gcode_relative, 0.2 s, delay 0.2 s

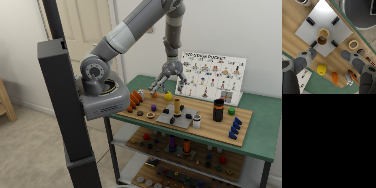R 477 172 203, -2 0 -100, -99 15 2, 58, tips 0 -42 176, 30 124 157, 0 39 178, -30 121 160. Base. Camera -65 -970 912, 26 83 -50, 94 -34 -9

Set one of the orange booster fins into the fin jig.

G91 G1 X-39.2 Y32.0 Z-14.7 A0.0 B-0.2 C7.8 S21.2
M100 (thumb) 0.0 8.0 0.1
M100 (middle) 0.0 -8.9 0.1
